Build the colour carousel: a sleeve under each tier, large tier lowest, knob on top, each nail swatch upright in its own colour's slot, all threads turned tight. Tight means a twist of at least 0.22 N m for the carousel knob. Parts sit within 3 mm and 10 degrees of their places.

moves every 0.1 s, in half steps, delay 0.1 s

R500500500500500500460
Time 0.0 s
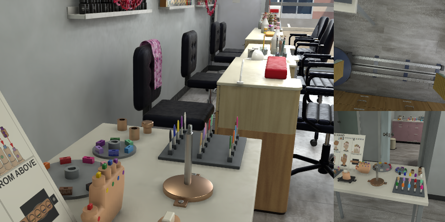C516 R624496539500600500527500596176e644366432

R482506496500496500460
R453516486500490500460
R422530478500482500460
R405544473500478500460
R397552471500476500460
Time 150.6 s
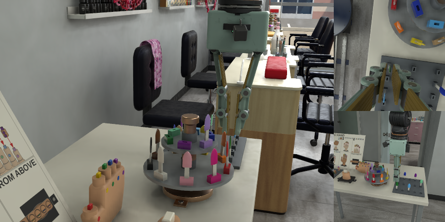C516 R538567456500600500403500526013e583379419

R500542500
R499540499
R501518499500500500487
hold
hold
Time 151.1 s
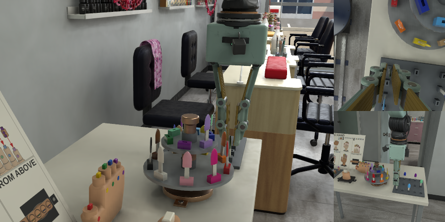C516 R538573456500600500404500526008e579383422

R500500500
R500496500500502500500
R500468500500506500500
R499438499500516500500
R491422492500540500500
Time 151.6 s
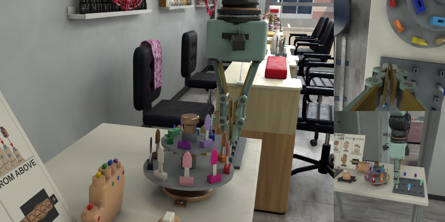C516 R538569456500600500404500529002e581382421

R481428485499566499500
R473436477499578499500
R467442471499578499500
R462448467499576499500
R461450466497576500500
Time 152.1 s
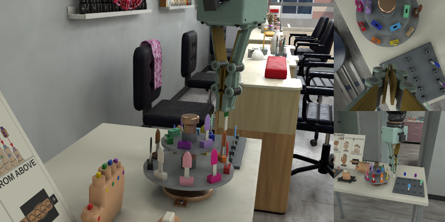C516 R532551451500600501438499578002e589373410

R460454464499574501500
R458456463499574501500
R458460460497574500500
R457462461497574500500
R457460461499574501500
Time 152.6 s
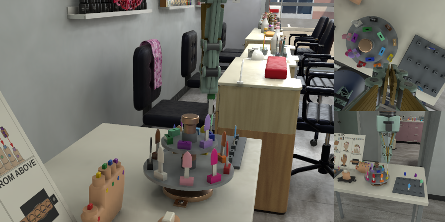C516 R521540441501600501500499600002e590369400

R455464460499572501500
R454468459499572501500
R451478456499574501500
R451488456499574501500
R455512460497576503500
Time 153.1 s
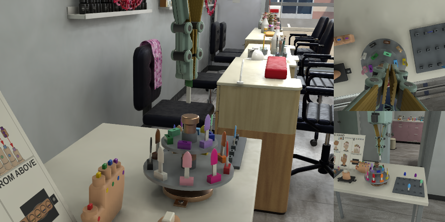C516 R509531431501600501562499578002e588368393

R461538466497576503500
R474550478497568503500
R488550489499556501500
R497536497500538503500
R500524500500520503500
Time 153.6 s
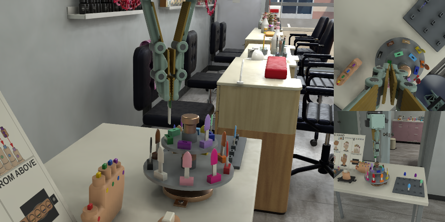C516 R502541424501600500595499530002e579373392

hold
R501504501
hold
hold
R500506500
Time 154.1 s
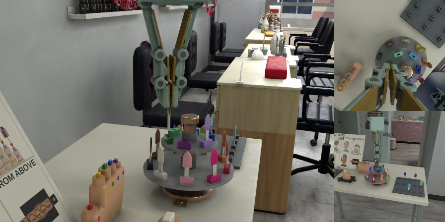C516 R502543424500600500597500525002e578373393

R500514500
R500518500
R500518500
R500518500
R500520500
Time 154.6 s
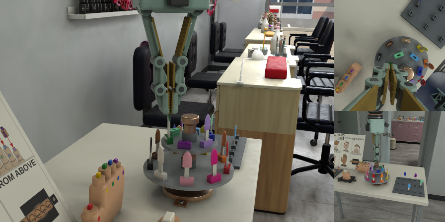C516 R502547424500600500597500525002e576375394

hold
R500504500
hold
hold
R500500500500500500510
R500500500500500500507
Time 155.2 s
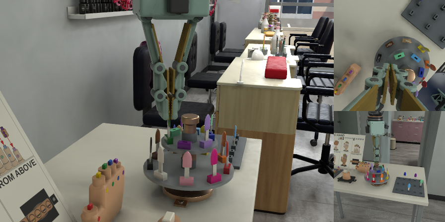C516 R502549425500600500597500526002e574376394

hold
hold
R500494500
R500466503500504500500
R502442513500510500500
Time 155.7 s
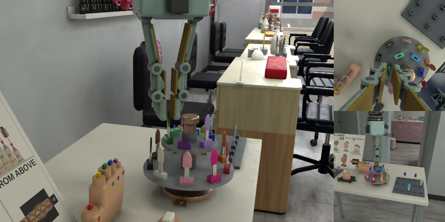C516 R502549425500600500597500526013e574376394

R505462547500518500500
R508508585500524500500
R508546607499528499500
R511554610499528499500
R510556609501528501500
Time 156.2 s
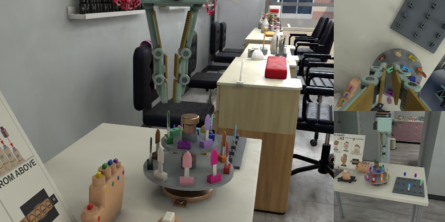C516 R504545439500600500600500509013e577376401

R510560609503528500500
R511558610504530501500
R511558607504528501500
R511550593504524501500
R506540572504520501500
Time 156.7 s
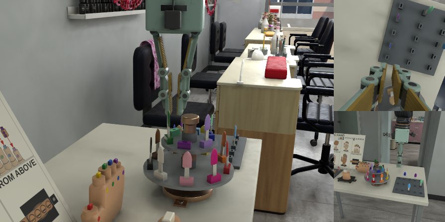C516 R506560467500600498599499484013e571388422

R502530544506514500500
R500520520
R500510506504502501500
hold
hold
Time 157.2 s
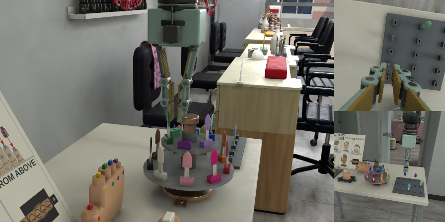C516 R507567477500600499596499474013e569394429

hold
R500522500
R500540500
R500540500
R500518500500500500487
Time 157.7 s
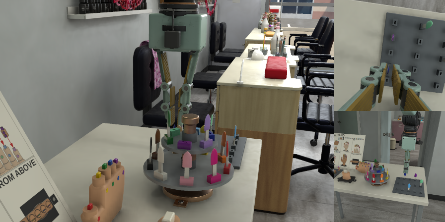C516 R507571477500600500596500474013e567396430

hold
hold
hold
hold
hold
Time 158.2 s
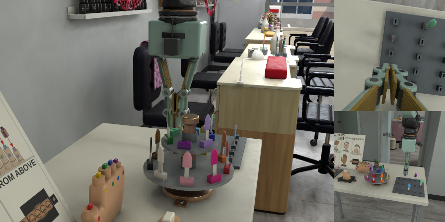C516 R507573477500600500596500474002e566397431

R500494500
R500466500500498500500
R503434494500494500500
R511414466500486500500
R520416436501476499500
R528428410501470499500
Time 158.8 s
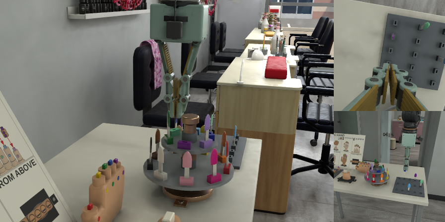C516 R508562475499600500598501478002e572390426

R532436400499470499500
R534446395496470496500
R534448395496470496500
R533450393496470496500
R533456396496472496500
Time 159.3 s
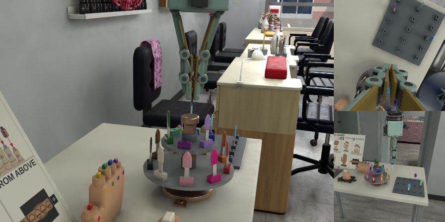C516 R516545450499600502600501505002e584373406

R528480410496474496500
R521506432494480497500
R510522463494488497500
R505520486494494497500
hold
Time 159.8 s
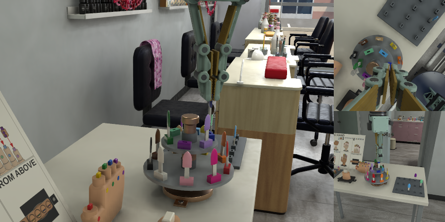C516 R522542430500600502597500524002e590367394

R499506501
hold
hold
R500506500
R500512500
